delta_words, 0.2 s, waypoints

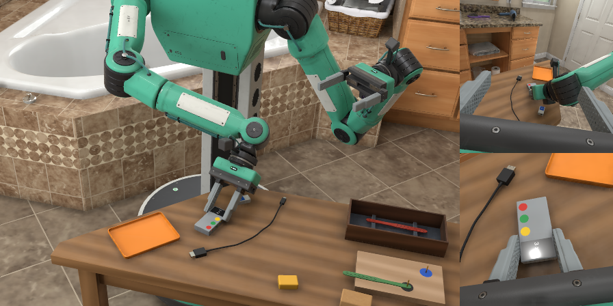R 6 877 1062, -40 67 -62, -84 0 54, 41. L 280 629 1198, -83 13 -54, -55 1 84, 110. Camera 1695, 2 55 83, 100 -4 0

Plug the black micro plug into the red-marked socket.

R left 1 up 12 tipaway 0 close 10 L left 5 down 7 near 2 tipnear 2 cw 4 tipright 2 close 7
